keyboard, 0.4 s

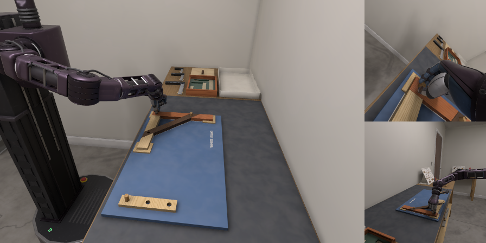R -113 499 913, 0 100 5, 11 -5 99, 5, tips 13 29 104, 21 47 105, 5 47 105, -8 35 52, -18 33 47. Base. Camera 1406, 1 52 85, 100 -1 0

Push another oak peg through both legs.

> f3 x5 index 0 -2 0 ring 0 0 -1 little -1 0 -1
